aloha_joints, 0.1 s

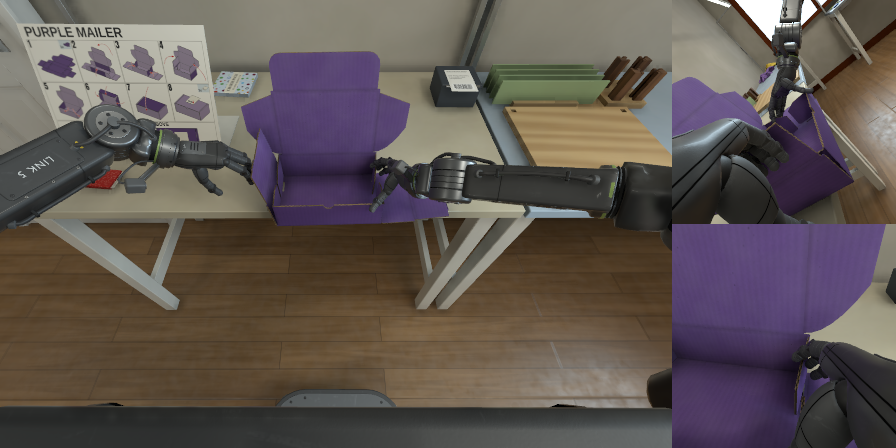R joints 82 46 -109 104 34 -29 115, 554 -77 883, 2 65 -76, 99 -11 -7, 81, tips 15 -27 92, 21 104 94, 2 109 92, -10 102 95, -24 99 77. L joints 64 62 -72 93 -55 53 115, 515 204 937, 7 -29 -96, -22 93 -29, 57, tips 13 -4 104, 17 -74 106, 3 -74 105, -10 -74 102, -23 -76 91. Torso joints 714. Base. Head 0 55. Camera 124 1 1372, 57 0 -82, 0 -100 0
[1.117, 1.075, -1.256, 1.624, -0.958, 0.927, 2.005, 0.71, 0.013, -0.004, 0.104, 0.017, -0.074, 0.106, 0.003, -0.074, 0.105, -0.010, -0.074, 0.102, -0.023, -0.076, 0.091, 1.430, 0.802, -1.894, 1.822, 0.599, -0.498, 2.004, 1.00, 0.015, -0.027, 0.092, 0.021, 0.104, 0.094, 0.002, 0.109, 0.092, -0.010, 0.102, 0.095, -0.024, 0.099, 0.077, 0.714, 0.000, 0.000, 0.000, 0.003, 0.968]

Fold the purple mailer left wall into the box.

[1.174, 1.001, -1.280, 1.609, -1.019, 0.961, 2.075, 0.71, 0.013, -0.004, 0.104, 0.017, -0.074, 0.106, 0.003, -0.075, 0.105, -0.010, -0.075, 0.102, -0.023, -0.076, 0.092, 1.419, 0.799, -1.890, 1.819, 0.587, -0.499, 2.011, 1.00, 0.013, -0.025, 0.094, 0.018, 0.103, 0.094, 0.004, 0.106, 0.093, -0.010, 0.102, 0.095, -0.024, 0.099, 0.077, 0.713, 0.000, 0.000, 0.000, 0.003, 0.968]
